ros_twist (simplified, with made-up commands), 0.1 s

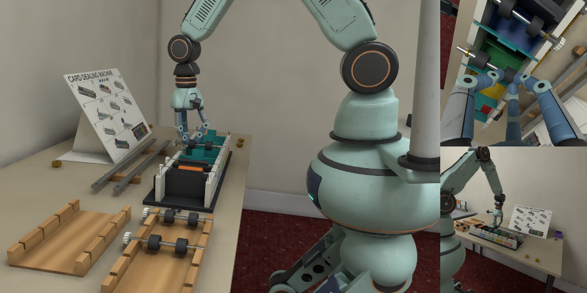R 411 -71 112, -8 0 -100, 100 0 -8, 12, tips 0 -25 146, 6 4 148, -8 4 148. Base. Camera 222 853 368, 10 -96 -28, -99 -12 7

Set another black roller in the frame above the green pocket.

twist: {linear: {x: -0.003, y: 0.001, z: -0.039}, angular: {x: 0.00, y: 0.00, z: 0.00}}
gripper: {position: 0.020}
thumb: {thumb_x: 0.000, thumb_y: 0.000, thumb_z: 0.000}
index: {index_x: 0.000, index_y: 0.000, index_z: 0.000}
middle: {middle_x: 0.000, middle_y: 0.000, middle_z: 0.000}
cmd_vel: {linear: {x: 0.000, y: 0.000}, angular: {z: 0.00}}
